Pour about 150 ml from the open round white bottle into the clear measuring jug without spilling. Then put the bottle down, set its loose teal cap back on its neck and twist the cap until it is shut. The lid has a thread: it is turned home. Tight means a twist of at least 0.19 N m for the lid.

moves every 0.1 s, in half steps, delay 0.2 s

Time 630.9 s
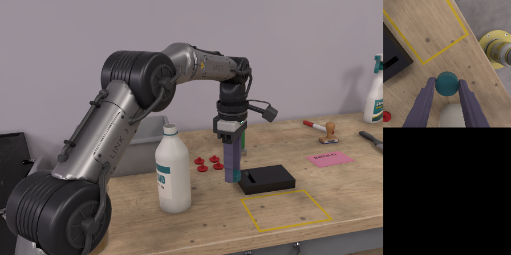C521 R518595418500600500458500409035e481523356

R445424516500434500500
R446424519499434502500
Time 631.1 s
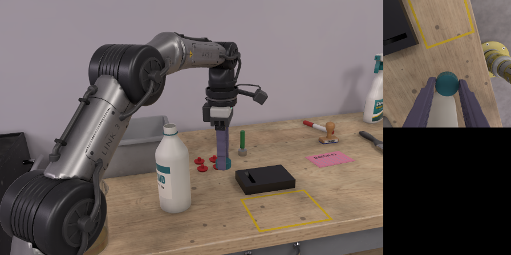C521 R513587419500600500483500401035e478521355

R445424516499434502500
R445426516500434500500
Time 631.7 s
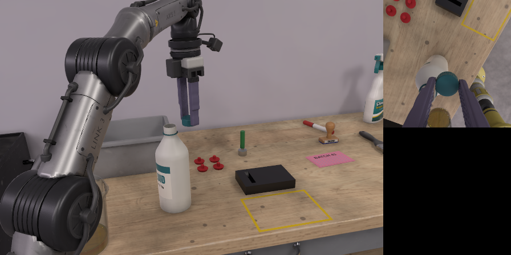C521 R495563425501600500556499417035e470519359

R469512504502466501500
R486514502500484500500
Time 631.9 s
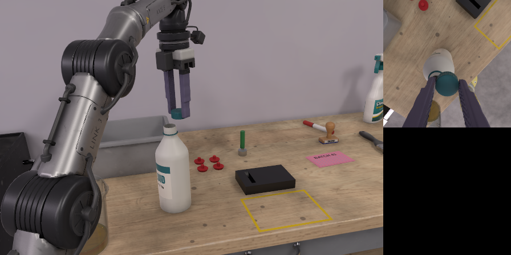C521 R489561426500600499574499433035e468520360

R496510502
hold
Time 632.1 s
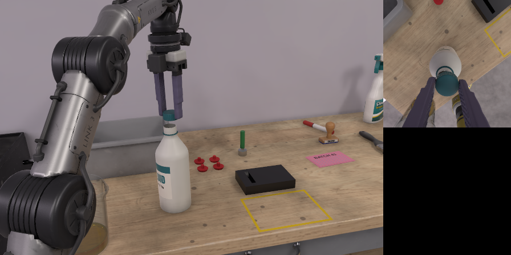C521 R485562427500600500583500444035e466519359

hold
hold
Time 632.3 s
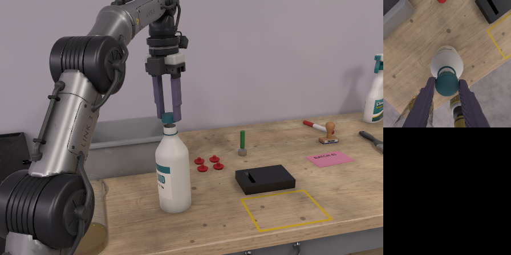C521 R484563427500600500584500446035e465519359

R500504500
R500510497
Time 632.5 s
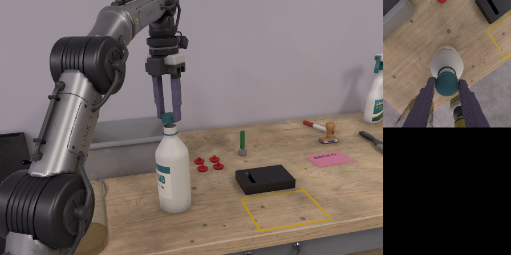C521 R484563427500600500584500446035e465519359

R500514497
R500514500
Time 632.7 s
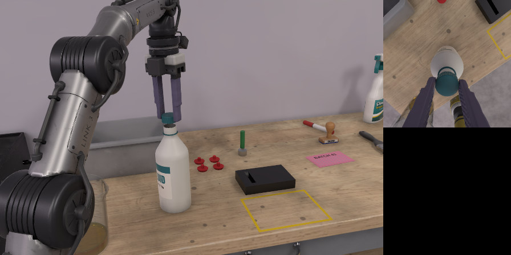C521 R484563427500600500584500446035e465519359

R500514500
R500514500
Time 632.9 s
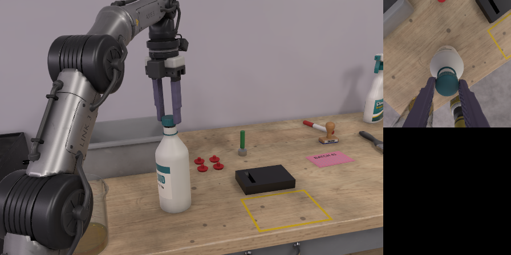C521 R484565427500600500584500446035e465518358

R500512500
R500510500
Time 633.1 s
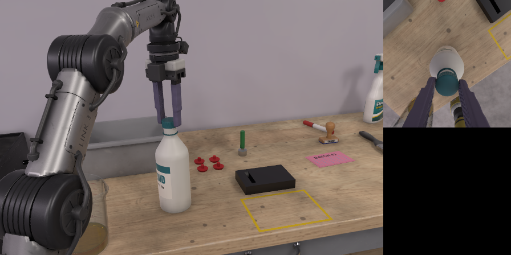C521 R484567427500600500584500446035e465518358

hold
hold
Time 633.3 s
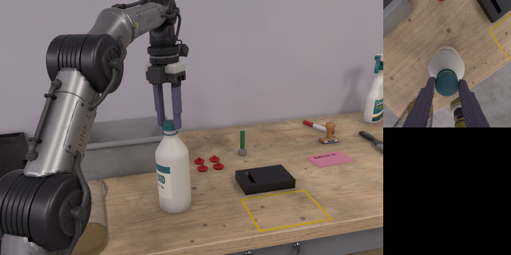C521 R484568427500600500584500446035e465518358

R500502500
R500506500500508500500
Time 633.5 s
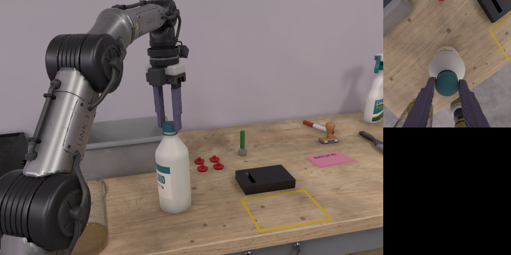C521 R484568427500600500584500446035e465518357

R500512500500522500500
R500518500500548500500
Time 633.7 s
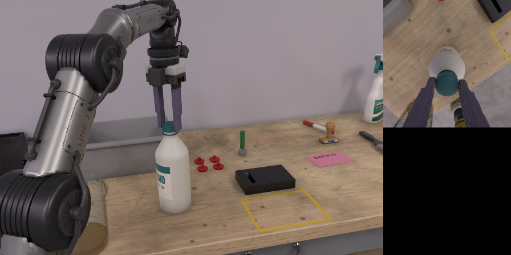C521 R484568427500600500584500446035e465518357

R500524500499572502500
R500528500499582502500
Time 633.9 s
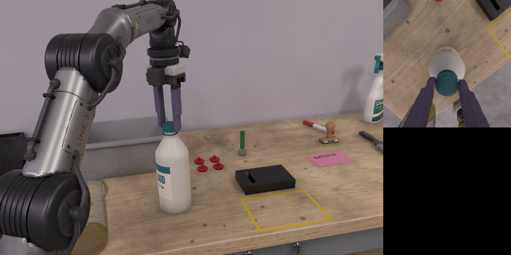C521 R484568427500600501580500440035e465517357

R500530500499584502500
R500532500497586500500
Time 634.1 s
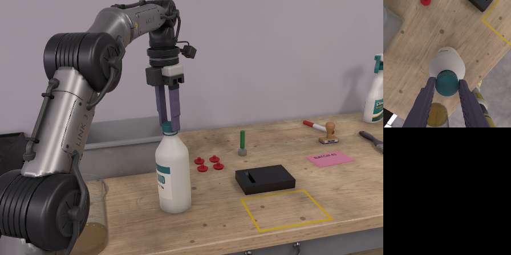C521 R484568427501600501561500421035e465517357

R500532500496586502500
R500534500496584502500
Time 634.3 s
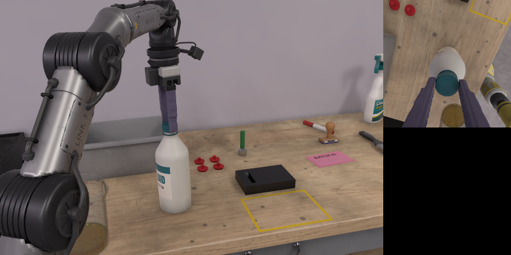C521 R484569427501600502534501406035e465517356

R500534500498584503500
R500534500498586503500
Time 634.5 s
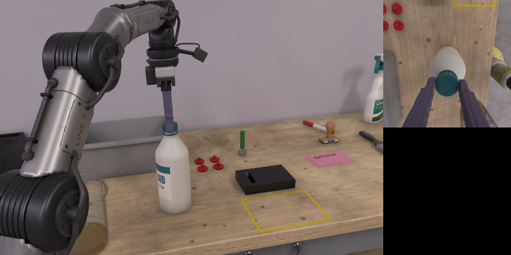C521 R484569427501600502502501400035e464517357

R500534500496586502500
R500534500496586502500
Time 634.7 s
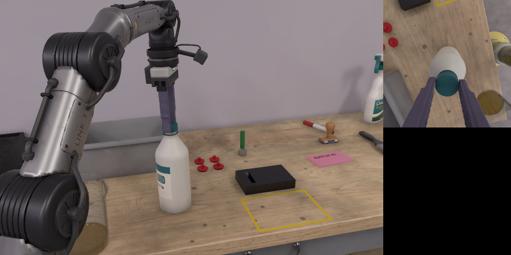C521 R484569427501600502471502404035e464517356

R500534500496586502500
R500536500496584502500
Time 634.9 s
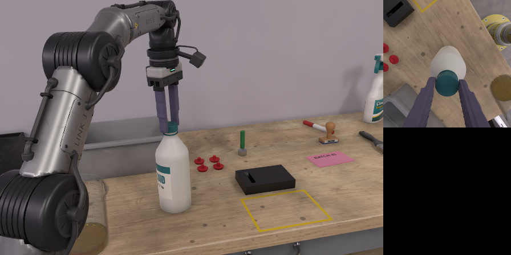C521 R484569427501600502442502418035e464517356

R498534499495584504500
R498534499495586504500
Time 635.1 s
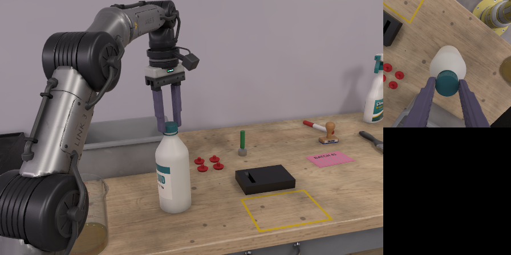C521 R484569427501600502419502441035e464517356

R498534499496586502500
R498534499496586502500
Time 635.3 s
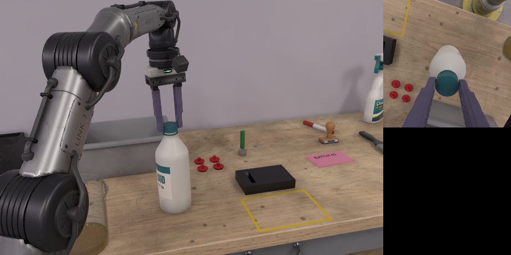C521 R484569427501600502405501468035e464517357

R498534499498584503500
R498534499496584505500
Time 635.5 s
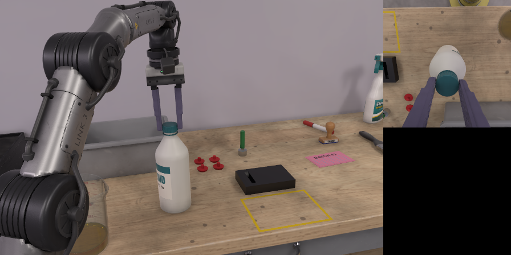C521 R484569427501600502400501500035e464517356

R498534499495586504500
R498534499495586504500
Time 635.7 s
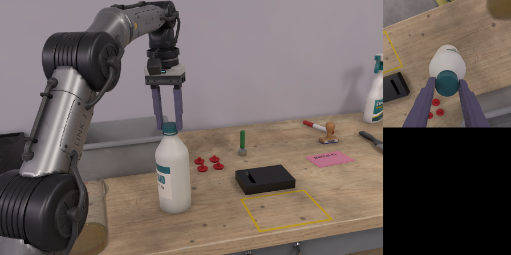C521 R484569427501600502405500531035e464517356

R498534499495586504500
R498534499495586504500
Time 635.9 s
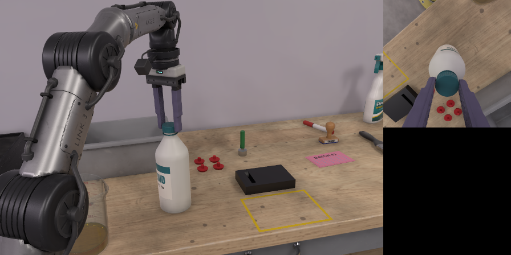C521 R484569427501600502420500560035e464517356

R498534499496584502500
R498534499498584503500
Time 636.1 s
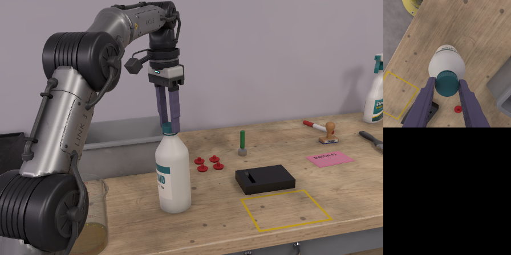C521 R484569427501600502443499582035e465517356

R498534499498586503500
R498534499496586502500
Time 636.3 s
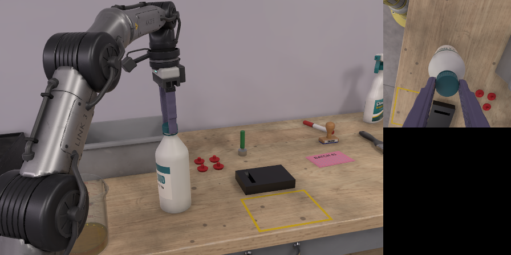C521 R484569427501600502471499596035e464517356

R498532499495580504500
R500532500496562505500
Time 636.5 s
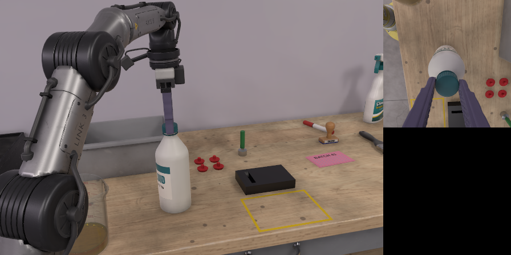C521 R484569427501600502503498600035e464517356

R500534500498542503500
R498534499496524502500
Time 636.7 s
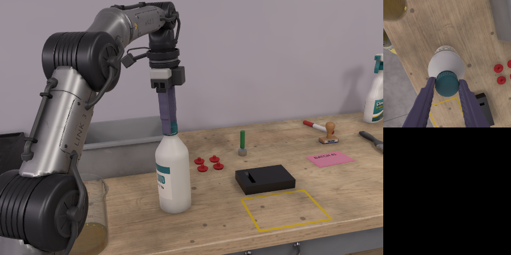C521 R484569427501600502532498595035e464517356

R498534499494514501500
R498534499494510501500
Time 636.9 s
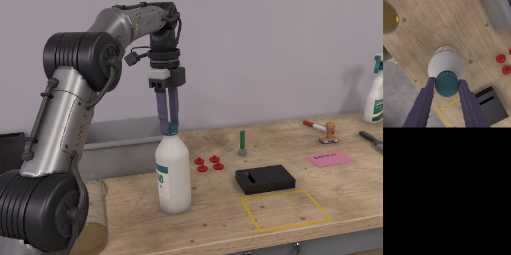C521 R484570427500600502547498588035e465517356

R498534499496510502500
R498532499496510502500
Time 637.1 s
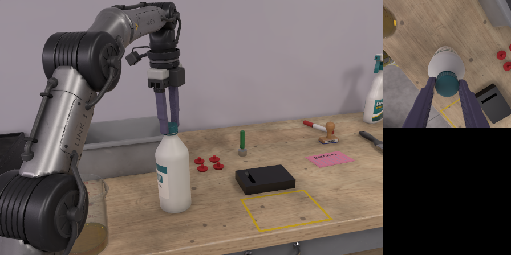C521 R484570427501600502551498586035e465517356

R500532500496508502500
R500532500496508502500
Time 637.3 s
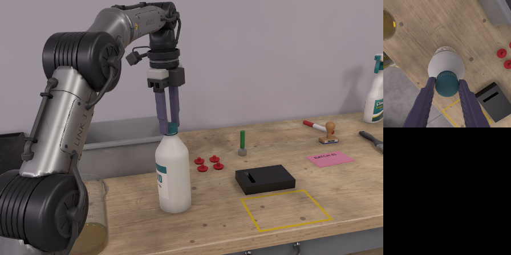C521 R484570427501600502554498584035e465517356

R500534500496508502500
R500534500496508502500
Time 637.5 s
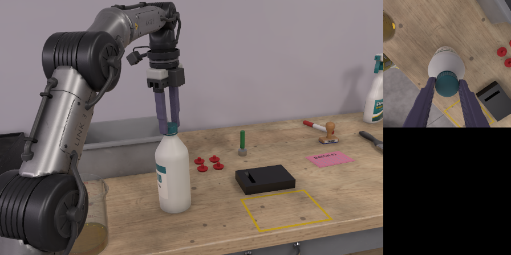C521 R484570427501600502556498583035e465517356

R500534500496508502500
R500534500494508501500
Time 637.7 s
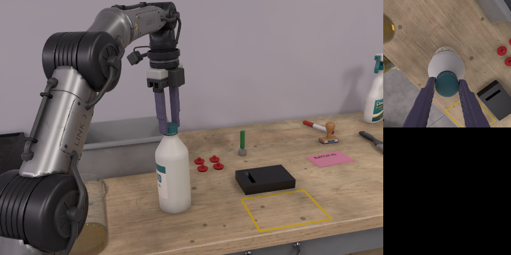C521 R484570427500600502558498582035e465517356

R500532500494508501500
hold
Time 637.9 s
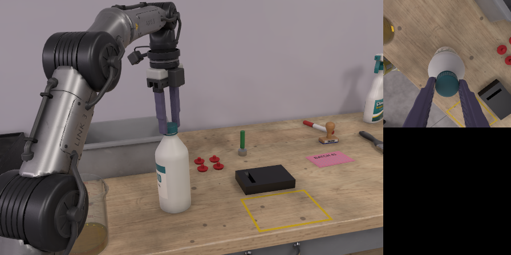C521 R484570427500600502559498580035e465517356

hold
R501534498497504500500
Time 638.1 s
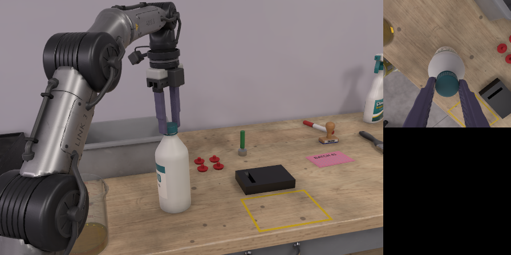C521 R484570427500600502561498579035e465517357

R501534498497506500500
R500536500496510502500
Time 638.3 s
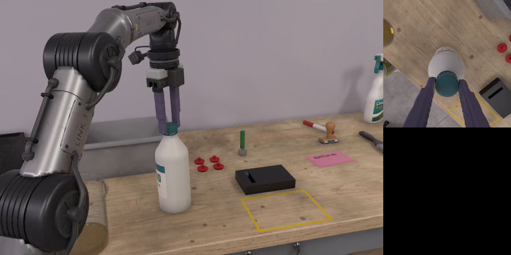C521 R484570427500600502562498579035e465517357

R500538500494514501500
R500538500494516501500
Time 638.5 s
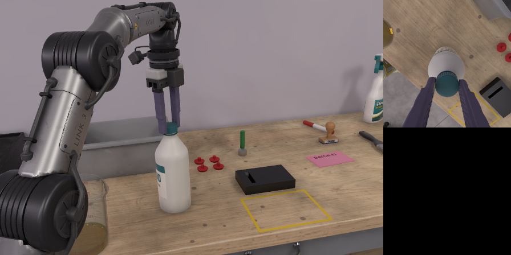C521 R484570427501600502563498578035e464517356

R500536500496518502500
R500532500497516500500
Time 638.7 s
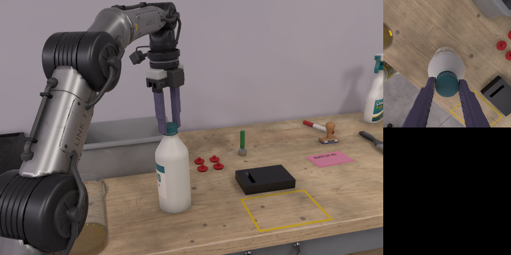C521 R484570427501600502566498575036e464517356

R501530498497510500500
hold
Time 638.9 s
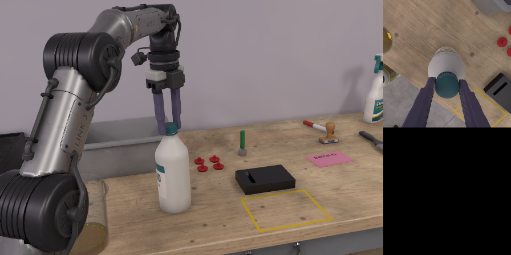C521 R484571427500600501571499571036e465517357

hold
R500508500497502500500
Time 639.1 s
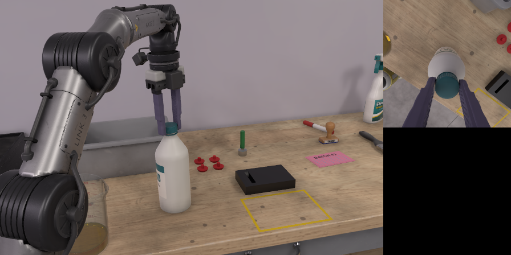C521 R484571427501600502573498568035e464517356

R500512500496502502521
R500514497
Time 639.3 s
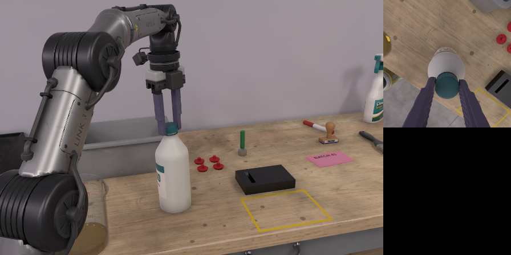C521 R484571427501600502573498568035e464517356

hold
R500500500
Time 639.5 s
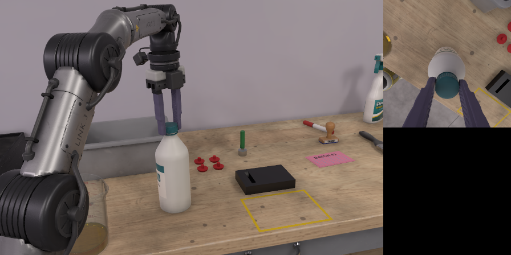C521 R484571427500600501574499568037e465517357

R500498500
R500484500
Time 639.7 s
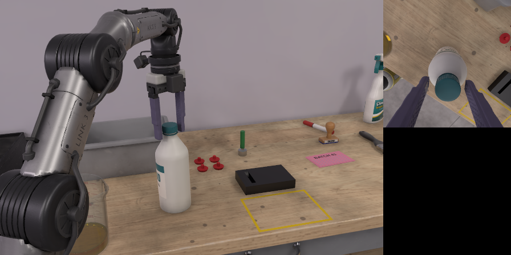C521 R484573427500600500574500568056e465517357

R500470500501500498500
R498462496507500498500
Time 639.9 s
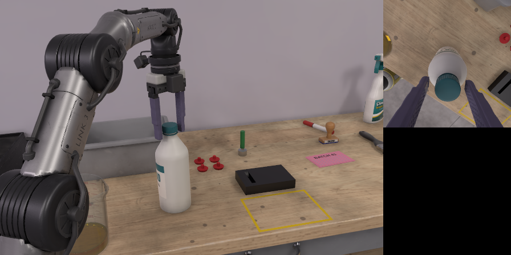C521 R484572427500600500574500568056e465517357

R497458490515500496507
R496460485525500494500
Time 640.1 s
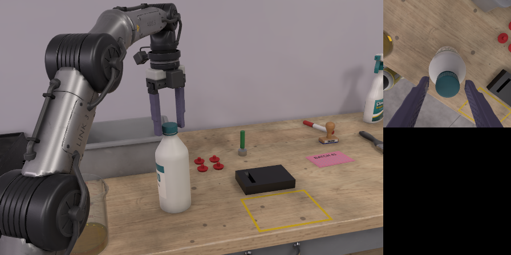C521 R484569427500600500574500568056e465517357

R496464479532500491505
R492466477534500491500
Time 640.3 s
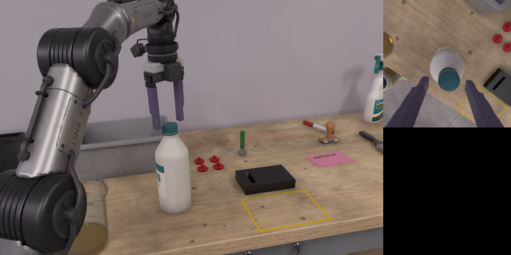C521 R484565426501600506574495567063e464514353

R492468477533500490503
R494472481528500493500
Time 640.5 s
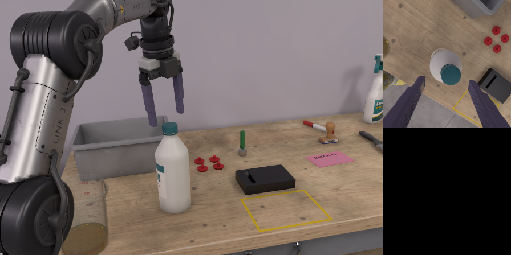C521 R483561424505598518573485566068e461509343

R496478485521500496500
R499488492511500496500
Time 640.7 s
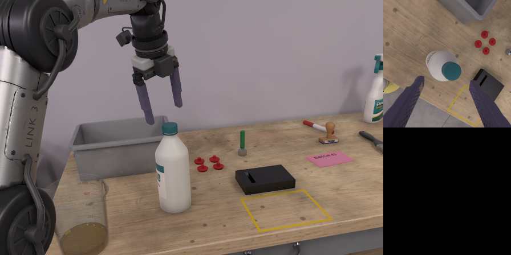C521 R482557421509595530573473563071e458505332

hold
R500500500500500500500
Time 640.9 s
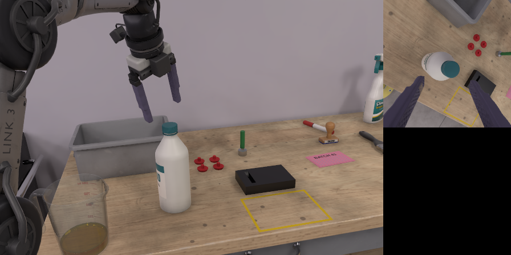C521 R482555419510592538572467561071e456503326

hold
hold
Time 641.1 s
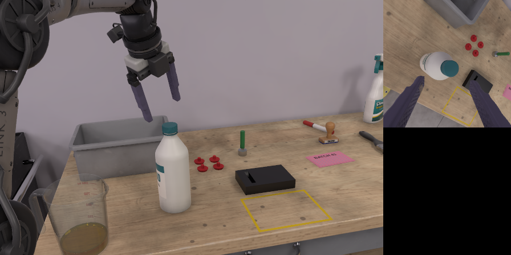C521 R482554419511591539572465560071e456503324

hold
hold
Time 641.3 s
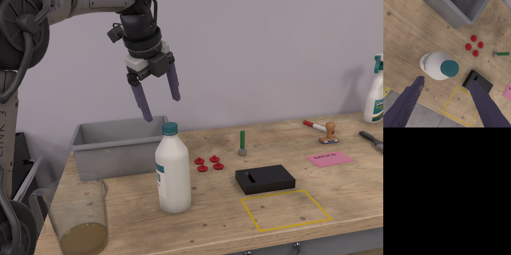C521 R482554419511591539572465560071e456503324

hold
hold
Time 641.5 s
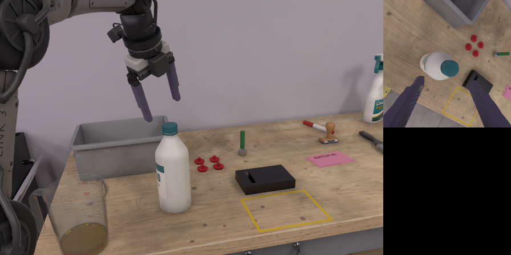C521 R482554419511591539572465560071e456503324

hold
hold
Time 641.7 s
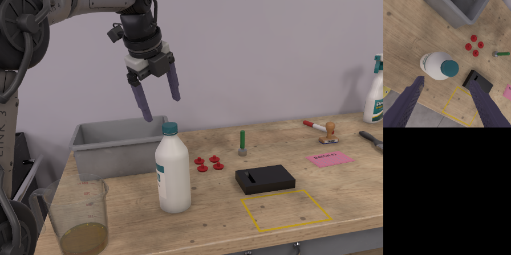C521 R482554419511591539572465560071e456503324

hold
hold
